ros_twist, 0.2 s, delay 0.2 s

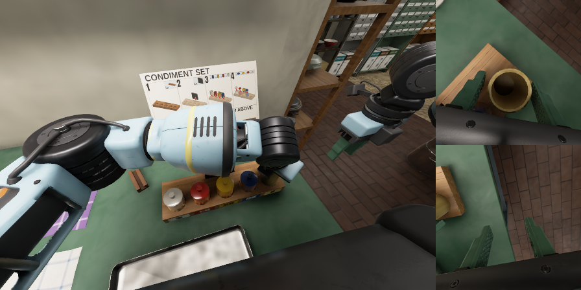R 377 -392 160, 0 -1 -100, 7 -100 1, 48. L 404 -230 94, 25 -39 -88, -85 -53 0, 66. Base. Head -12 48. Camera 206 -16 462, 65 -14 -74, -21 -98 0

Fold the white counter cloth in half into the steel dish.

right_twist: {linear: {x: 0.000, y: 0.000, z: 0.000}, angular: {x: 0.00, y: 0.00, z: 0.00}}
right_gripper: {position: 0.048}
left_twist: {linear: {x: 0.002, y: 0.011, z: 0.148}, angular: {x: 0.00, y: 0.00, z: 0.00}}
left_gripper: {position: 0.066}
cmd_vel: {linear: {x: 0.000, y: 0.000}, angular: {z: 0.00}}
head: {pan: 0.00, tilt: 0.00}
